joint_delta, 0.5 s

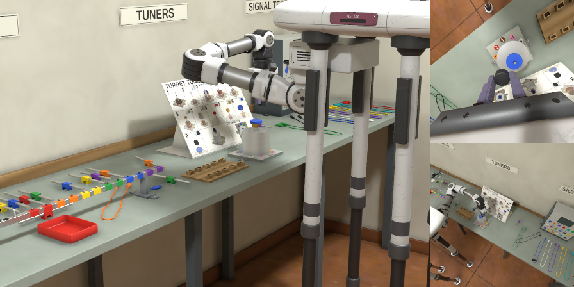R joints -25 102 74 122 71 97 100, 547 -240 203, 0 -1 -100, 32 95 -1, 30. Torso joints 567. Base. Camera -783 1833 659, 58 -78 -24, -80 -60 -1

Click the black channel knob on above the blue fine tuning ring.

R433485529548522474530488 B500500500
